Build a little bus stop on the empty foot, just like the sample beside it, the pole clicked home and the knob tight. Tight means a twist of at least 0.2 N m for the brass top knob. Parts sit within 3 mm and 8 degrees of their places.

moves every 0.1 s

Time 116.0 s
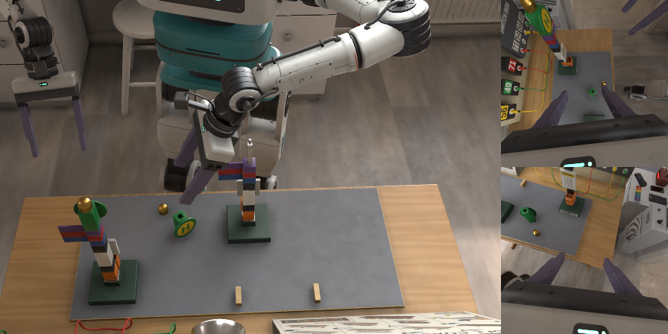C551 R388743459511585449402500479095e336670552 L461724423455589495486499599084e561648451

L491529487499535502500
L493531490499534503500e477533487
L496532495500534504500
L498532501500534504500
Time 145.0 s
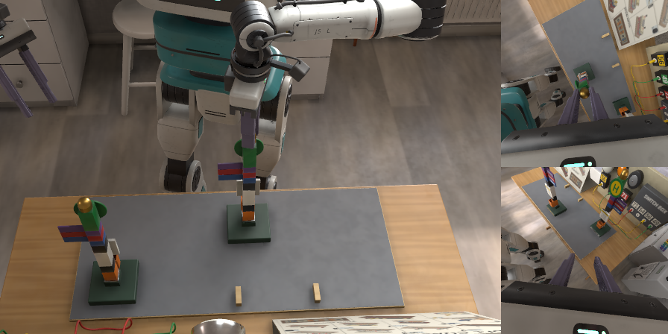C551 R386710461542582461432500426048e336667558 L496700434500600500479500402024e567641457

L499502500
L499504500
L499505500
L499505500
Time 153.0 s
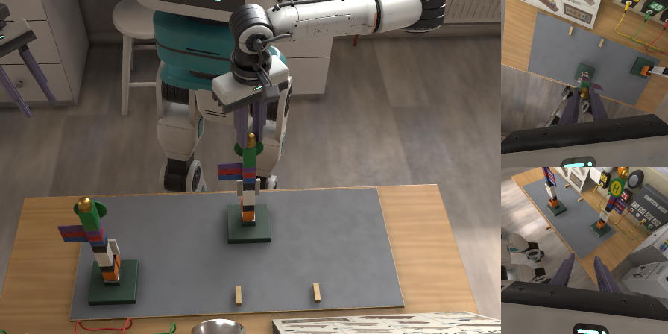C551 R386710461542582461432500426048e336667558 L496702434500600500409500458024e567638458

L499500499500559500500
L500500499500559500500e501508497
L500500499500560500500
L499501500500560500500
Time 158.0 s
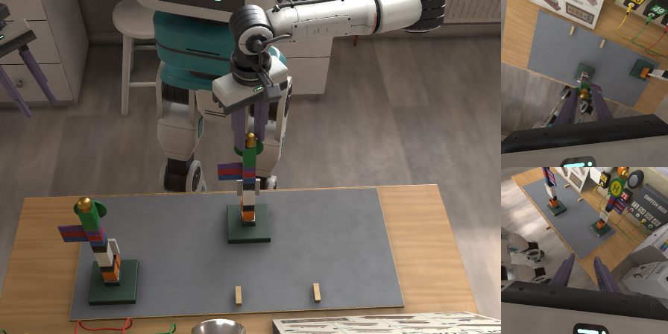C551 R386710461542582461432500426048e336667558 L496702434500600500423500436034e567638458

L500500500500441500500
L500500500500445500480e499489505
L500500500500464500500
L500499500500486500500
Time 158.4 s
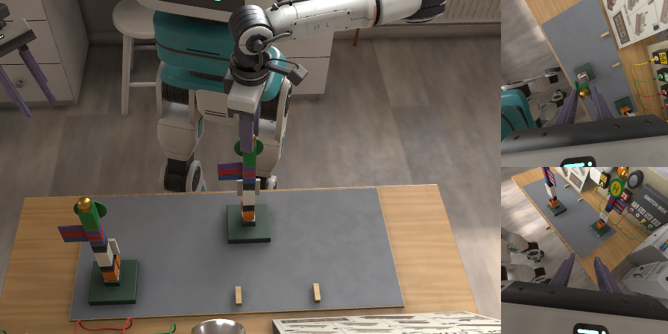C551 R386710461542582461432500426048e336667558 L496702434500600500478500402034e566634460

L500500500500497500500
hold
hold
hold
hold
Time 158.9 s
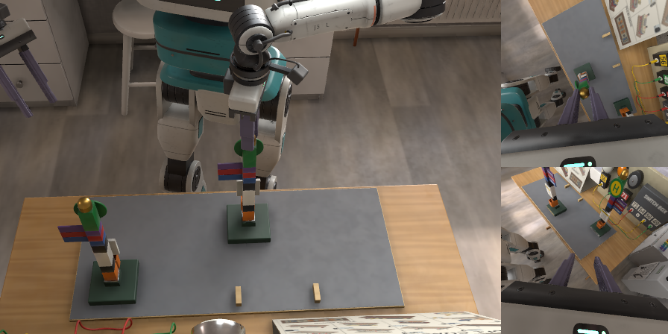C551 R386710461542582461432500426048e336667558 L496702434500600500479501402024e566634460

L500500500500525500500
L500500500500550500500
L500500499500559500500e502510496
L500500499500559501500
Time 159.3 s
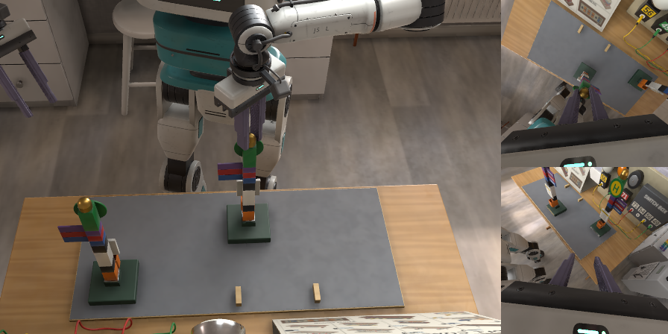C551 R386710461542582461432500426048e336667558 L496702434500600500421500439024e566637459

L500500499500559501500
L499500499500559500500e500508496
L499500499500559500500
L499500499500559500500e502506498
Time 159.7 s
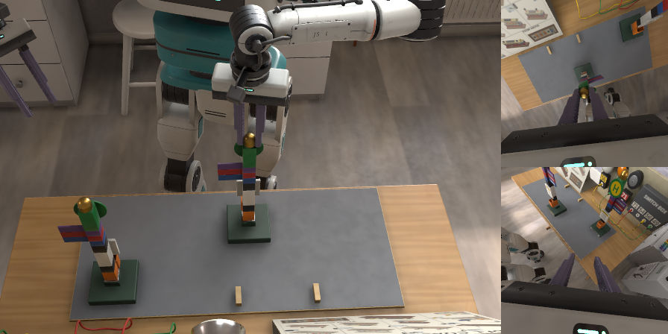C551 R386710461542582461432500426048e336667558 L496702434500600500403500523024e567641457

L499500499500560501500
L499500500500560501500
L499500500500559500500e501508497
L499500500500559500500
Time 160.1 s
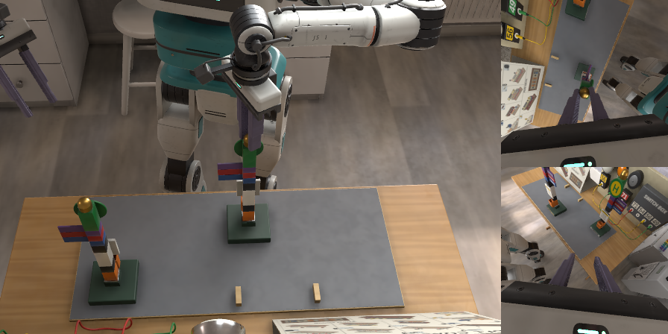C551 R386710461542582461432500426048e336667558 L496702434500600500458500591024e567645455

L499500500500560501500
L499500500500560501500e501506499
L499500500500559500500
L499500500500559500500
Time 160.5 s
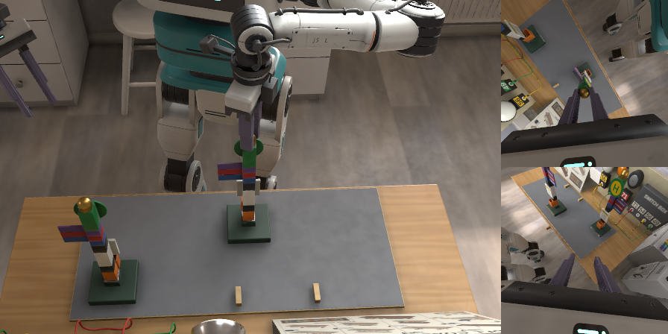C551 R386710461542582461432500426048e336667558 L496702434500600500544500590024e567648454

L499500500500560500500e498507497
L499500500500560500500
L499500500500560500500e499506498
L499500500500559500500
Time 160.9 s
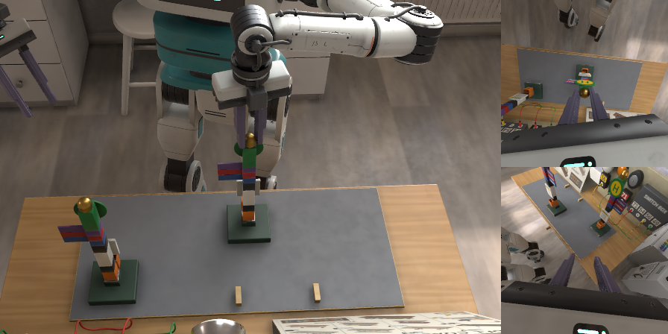C551 R386710461542582461432500426048e336667558 L496702434500600500598500520024e566651453

L499500500500559500500
L499500500500560500500e499505498
L500500500500560500500
L500500500500555500510
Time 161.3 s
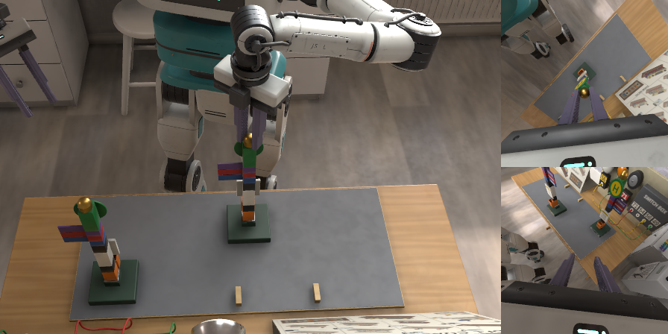C551 R386710461542582461432500426048e336667558 L496702434500600500577500437024e566654452

L500500500500535500509
L500500500500514500500
L500500500500504500500
hold
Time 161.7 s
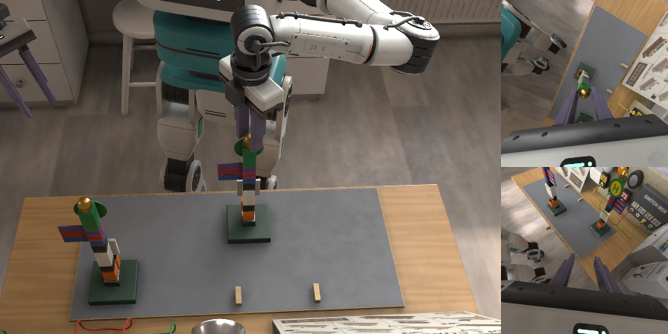C551 R386710461542582461432500426048e336667558 L496702434500600500561500421033e566655452

hold
hold
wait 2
L500500500500475500500e501494502
L500500500500450500500
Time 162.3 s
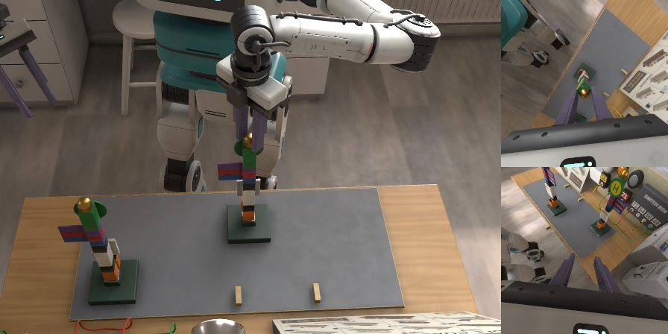C551 R386710461542582461432500426048e336667558 L496702434500600500579500439033e566654452

L500500500500441500500
L500500500500441500500e501493502
L500500500500441500500
L499500500500440500500
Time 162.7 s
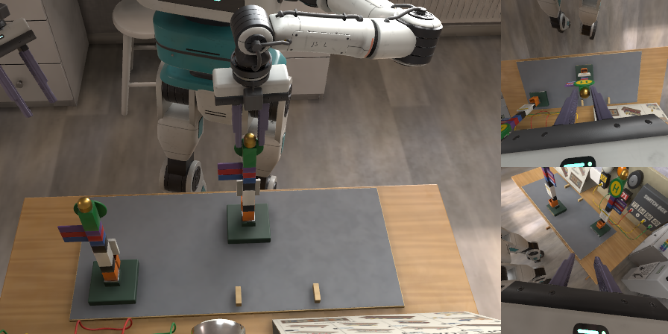C551 R386710461542582461432500426048e336667558 L496702434500600500597500524033e566652453

L500500500500440500500e500492502
L500500500500441500500
L500500500500441500500
L500500500500440500500e501492503
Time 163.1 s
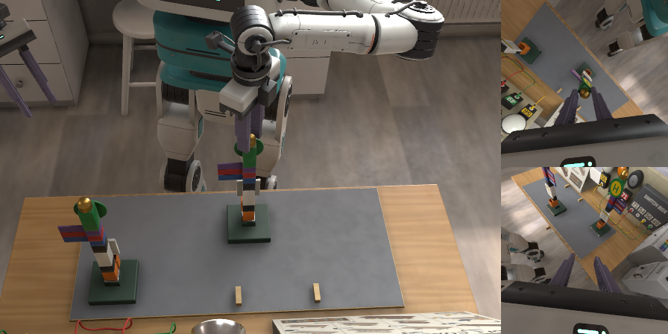C551 R386710461542582461432500426048e336667558 L496702434500600500542500591033e567649454

L500499500500440500500
L500500500500441500500
L500500500500441500500e501492503
L500500500500441500500
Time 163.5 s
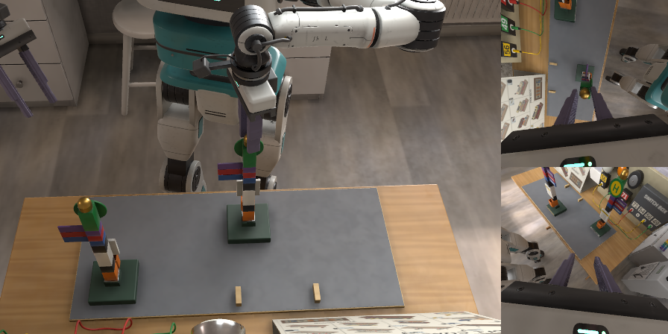C551 R386710461542582461432500426048e336667558 L496702434500600500455500589033e567645455

L500500500500441500500
L500500500500440500500e500491503
L500500500500440501500
L500500501500441501500e500491504
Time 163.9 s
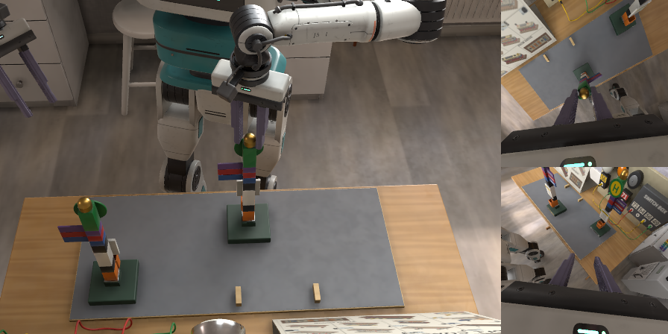C551 R386710461542582461432500426048e336667558 L496702434500600500402500520033e567642457

L500500500500441500500
L499499500500441500500
L500500500500441500500e499490504
L501500500500440500500
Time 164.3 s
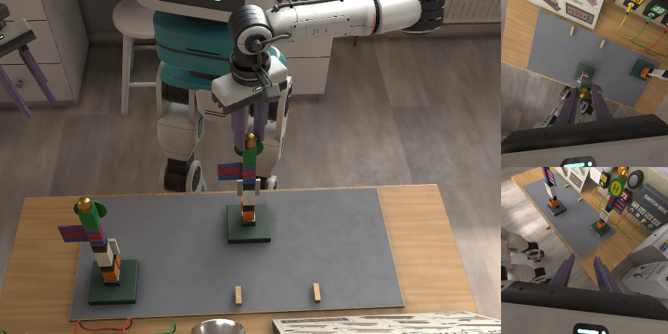C551 R386710461542582461432500426048e336667558 L495702434501600500416500445033e566638458

L500500500500440501500
L500500500500445501481e499490505
L500500500500465500500
L500500500500486500500
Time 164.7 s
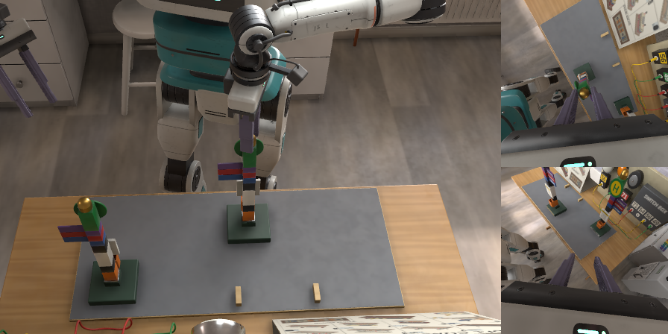C551 R386710461542582461432500426048e336667558 L496702434500600500478500402033e566634460

hold
hold
L500500500500500500500
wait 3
L500500500500525500500
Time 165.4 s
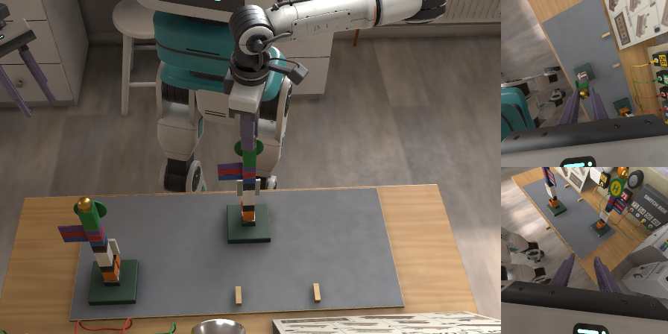C551 R386710461542582461432500426048e336667558 L496702434500600500479500402024e566634460

L500500500500550500500
L500500499500559500500e501509496
L500500499500559500500
L500500499500559500500
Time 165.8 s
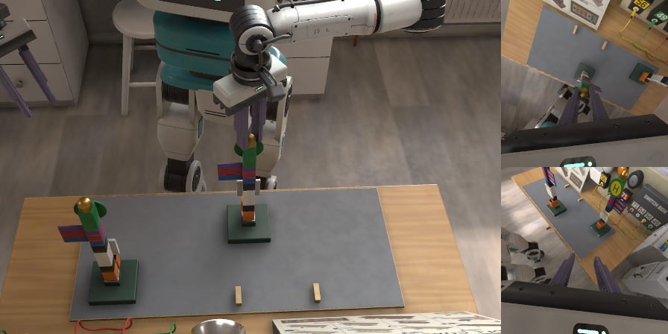C551 R386710461542582461432500426048e336667558 L496702434500600500415500448024e567638458

L500500499500559500500e499508496
L499500499500559500500
L499500499500560500500
L499500499500560500500e500507497
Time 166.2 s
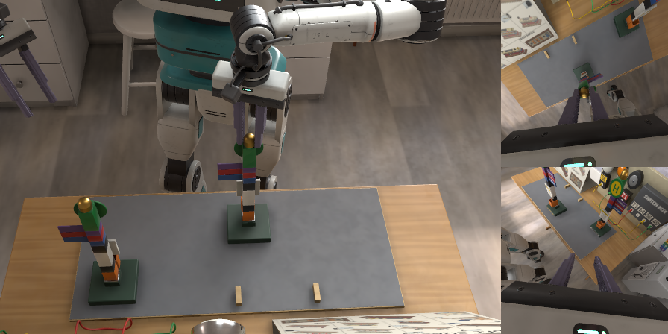C551 R386710461542582461432500426048e336667558 L496702434500600500406500535024e567643456

L499500499500559500500
L499500499500559500500
L499500499500560500500e500506498
L499500500500560500500
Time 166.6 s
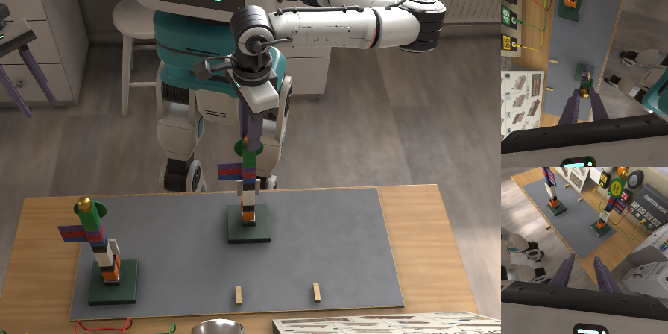C551 R386710461542582461432500426048e336667558 L496702434500600500469500595024e567646455

L499500500500559500500
L499500500500559500500e498506497
L499500500500560500500
L499500500500560500500
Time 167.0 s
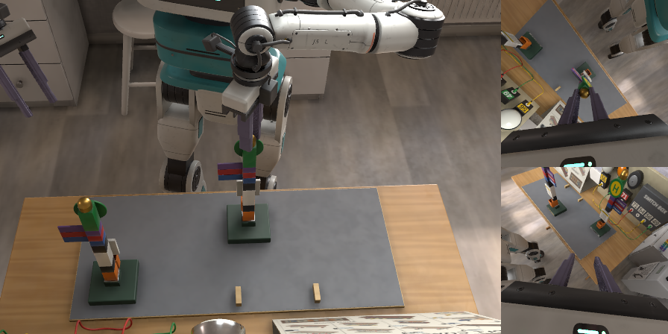C551 R386710461542582461432500426048e336667558 L496702434500600500555500584024e567649454

L499500500500559500500e499506498
L499500500500559500500
L499500500500560500500
L499500500500560500500e499505498
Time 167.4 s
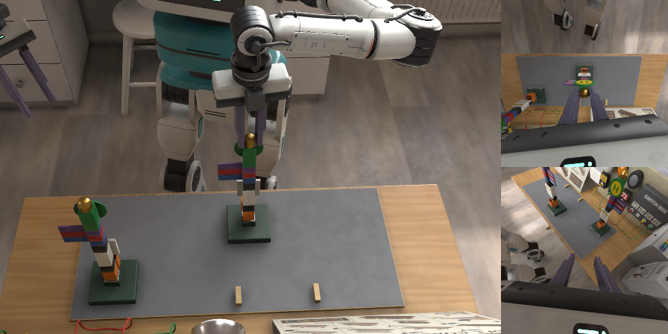C551 R386710461542582461432500426048e336667558 L496702434500600500600500509024e566652453

L499500500500559500500
L500500500500559500500
L500500500500556500510e499504499
L500500500500536500509
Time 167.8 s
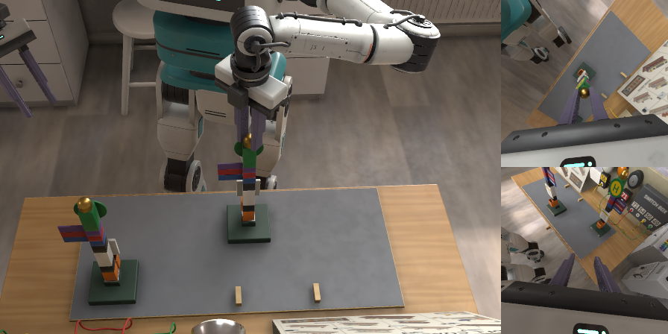C551 R386710461542582461432500426048e336667558 L496702434500600500571500430024e566654452

L500500500500514500500
hold
hold
L500500500500500500500
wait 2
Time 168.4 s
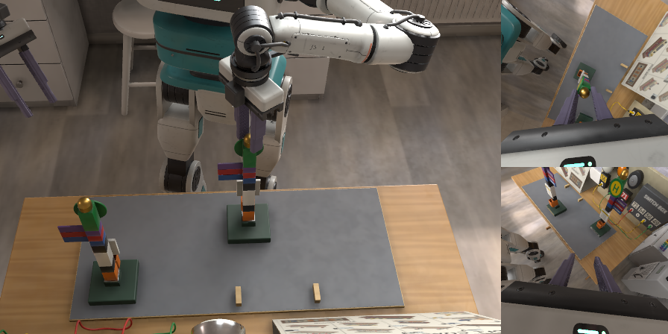C551 R386710461542582461432500426048e336667558 L496702434500600500562500421033e566655452

L500500500500476500500
L500500500500452500500
L500500500500443500500e501493502
L500500500500442500500
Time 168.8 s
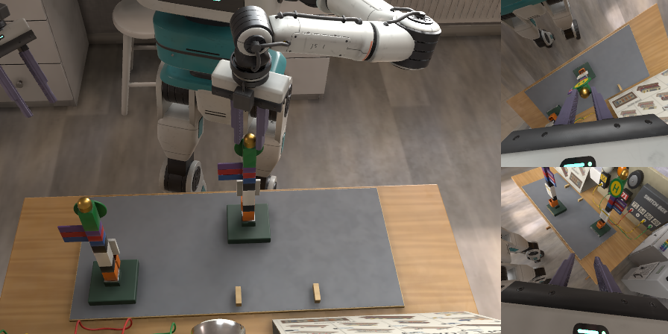C551 R386710461542582461432500426048e336667558 L495702434500600500594500467033e566653453

L500500501500442500500
L500500500500442500500e501493502
L500500500500442500500
L500500500500442500500
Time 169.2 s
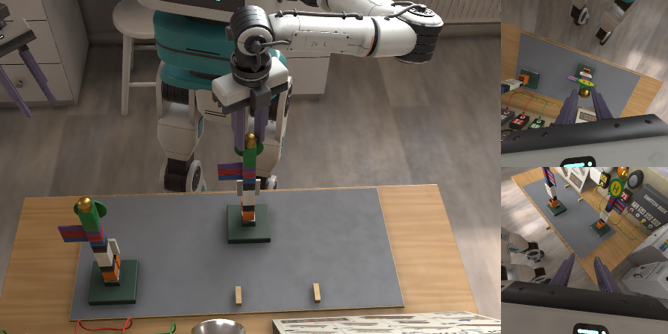C551 R386710461542582461432500426048e336667558 L496702434500600500580500561033e566650453

L500500500500443500500e501492503
L500500500500443500500
L500499500500442500500
L500500500500442500500e501492503
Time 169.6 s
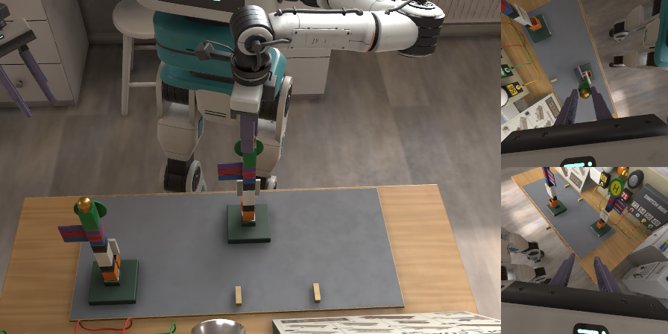C551 R386710461542582461432500426048e336667558 L495702434500600500505500600033e567648454

L500500500500442500500
L500500500500442500500
L500500500500443500500e501492503
L500500500500443500500
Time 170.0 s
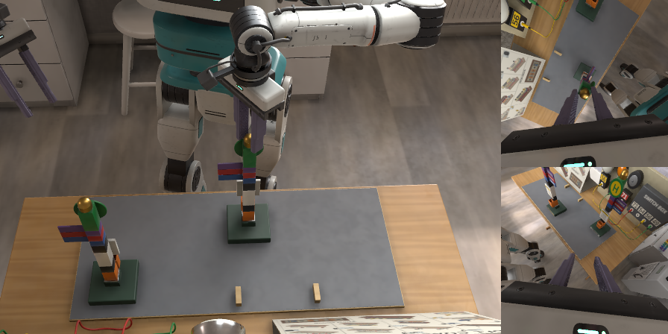C551 R386710461542582461432500426048e336667558 L496702434500600500427500568033e567644456

L500500500500442500500
L500500500500442500500e500492503
L500500500500442501500
L500500500500442501500
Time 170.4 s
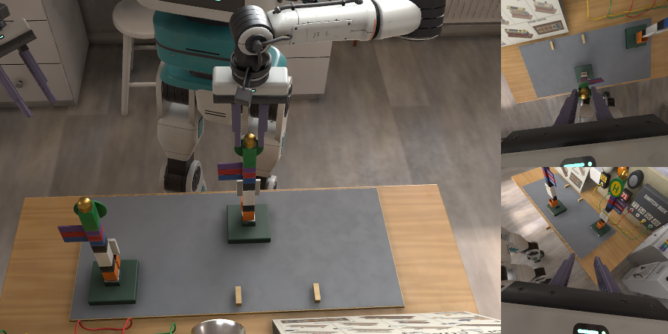C551 R386710461542582461432500426048e336667558 L495702434500600500400500498033e567641457

L500500500500443500500e499490504
L500500500500443500500
L499499500500442500500
L500500500500446500481e499491504
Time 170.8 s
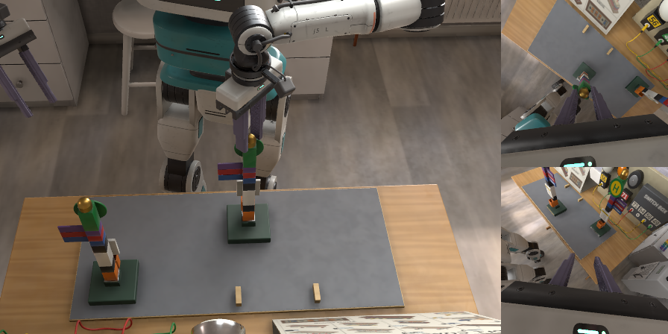C551 R386710461542582461432500426048e336667558 L495702434500600500445500416033e566637458

L500500500500465500500
L500500500500486500500
L500500500
hold
hold
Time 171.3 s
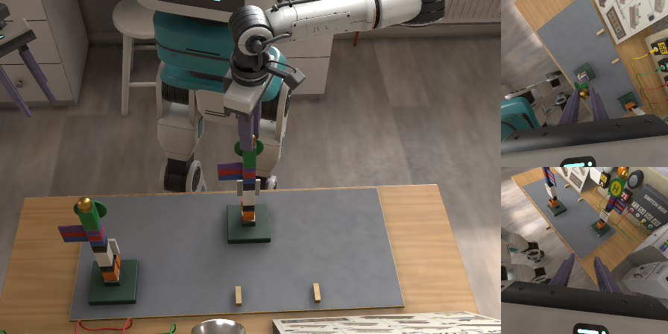C551 R386710461542582461432500426048e336667558 L496702434501600500465500406024e566635459

hold
hold
L500500500500523500500
L500500500500545500500
L500500499500553500500e502507497
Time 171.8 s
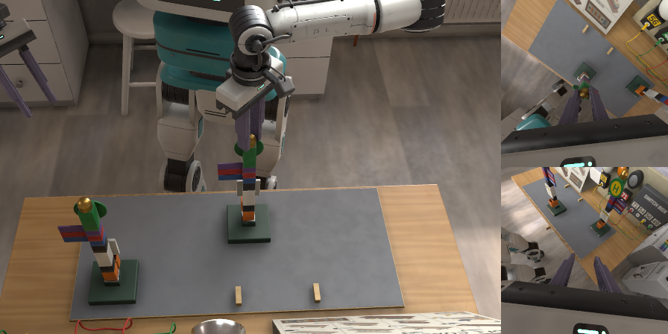C551 R386710461542582461432500426048e336667558 L496702434500600500429500430024e567638458

L500500499500553500500
L500500500500553500500
L499500499500554500500e501506498
L499500499500554500500
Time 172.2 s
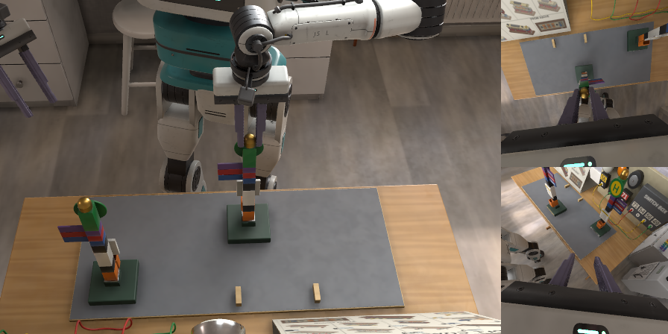C551 R386710461542582461432500426048e336667558 L496702434500600500400500503024e567640457

L499500500500554500500
L499500499500554500500
L499500499500553500500e499506497
L499500500500553500500
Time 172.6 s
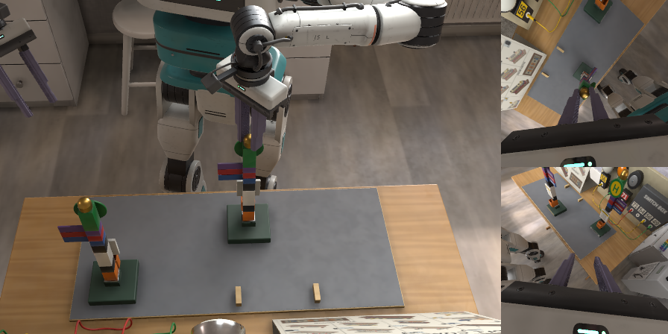C551 R386709461542582461432500426048e336667558 L496703434500600500433500574024e567644456

L499500500500554500500
L499500500500554500500e499506498
L499500500500554500500
L499500500500554500500
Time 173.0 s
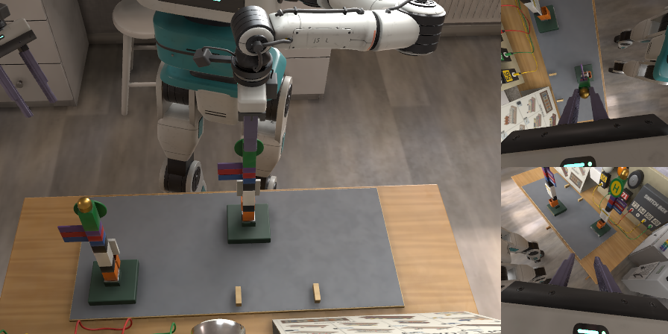C551 R386710461542582461432500426048e336667558 L496703434500600500497500600024e567647455

L499500500500554500500e500505498
L499500500500554500500
L499500500500554500500
L499500500500554500500e499505498
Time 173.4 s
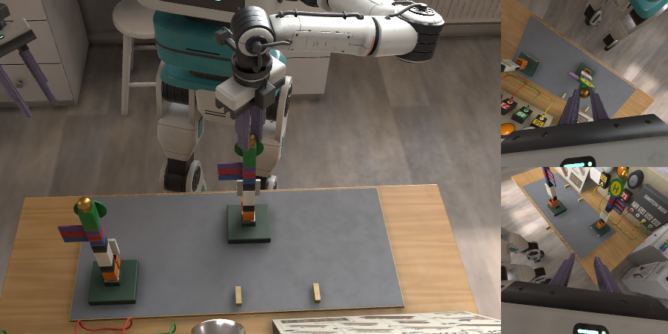C551 R386710461542582461432500426048e336667558 L496703434500600500577500564024e567650454

L499500500500554500500
L499500501500554500500
L499500500500554500500
L499500500500555500500e500504499
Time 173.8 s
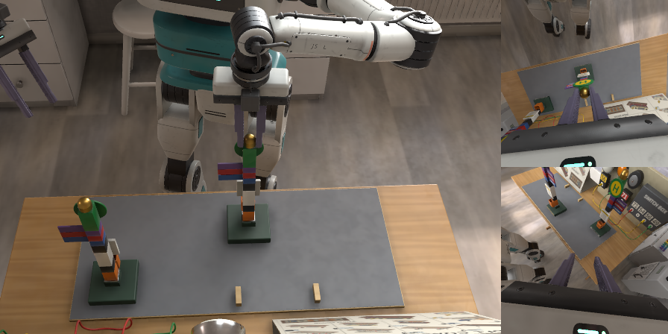C551 R386710461542582461432500426048e336667558 L496703434500600500599500488024e566653453

L499500501500555500500
L499500501500554500500
L500500500500550500500
L500500500500532500500e500501500
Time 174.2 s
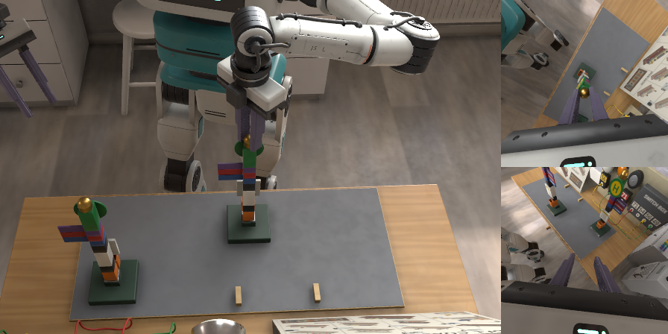C551 R386710461542582461432500426048e336667558 L496703434500600500565500424024e566655452

L500500500500512500500
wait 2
L499500500500501500510
L499500500500501500509
hold
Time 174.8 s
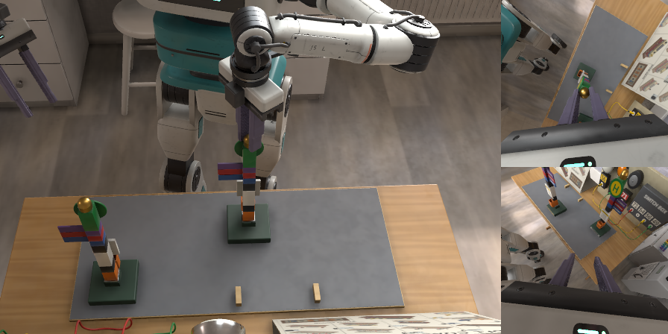C551 R386710461542582461432500426048e336667558 L495703434500600500562500421032e566655452

hold
L500500500500500500500
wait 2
L501489501
L501478502
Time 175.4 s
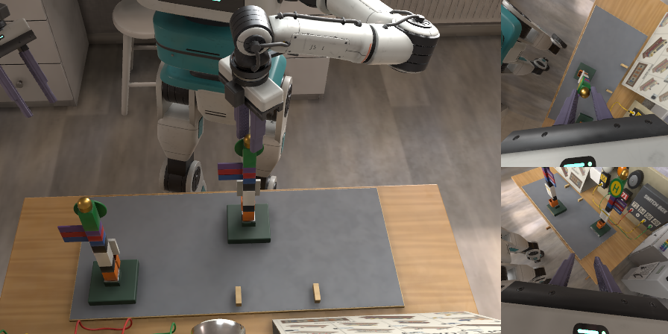C551 R386710461542582461432500426048e336667558 L496701434500600500562500421033e566654452

L503476508498499502500
L506481515496497505509
L510487526493496508500
L513493535491495511517
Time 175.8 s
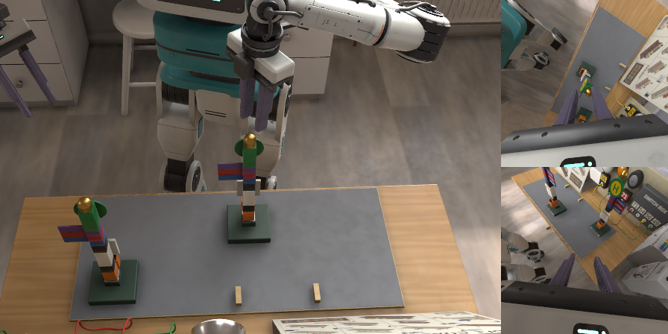C551 R386710461542582461432500426048e336667558 L498692441493600493564499423039e572652457

L513493538491495512500e540502530
L512491535491495511500e536500531
L511492531493496509500
L510495526495496507500
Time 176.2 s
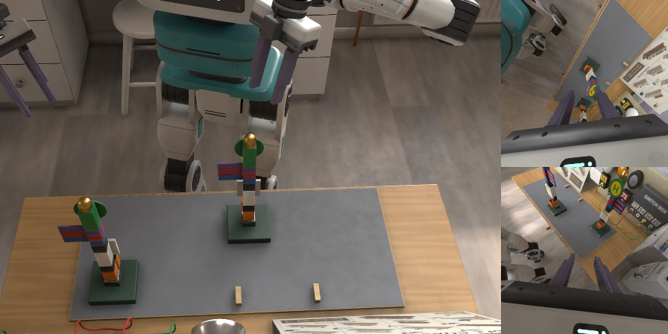C551 R386710461542582461432500426048e336667558 L503689456478595478570499428050e588653470

L508497518496496505500
L505499512498497503500
L502500506
hold
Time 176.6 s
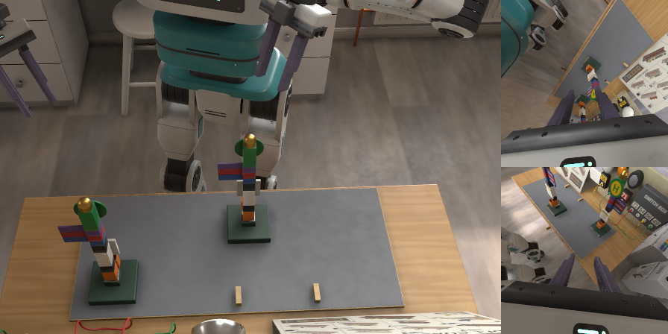C551 R386710461542582461432500426048e336667558 L506688462474593473573500432050e593654475

hold
hold
hold
hold
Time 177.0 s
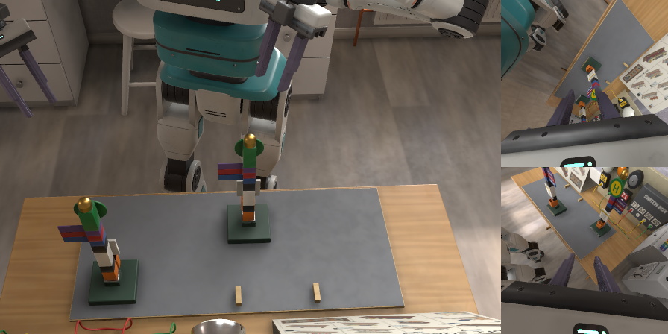C551 R386710461542582461432500426048e336667558 L506688462474593473573500431050e592653475

hold
hold
hold
hold
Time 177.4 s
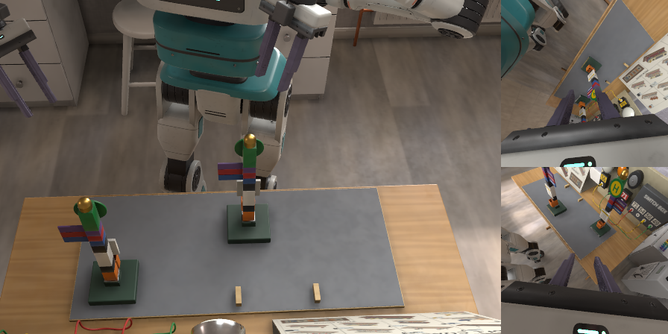C551 R386710461542582461432500426048e336667558 L506688462475593473573500431050e592653475

done
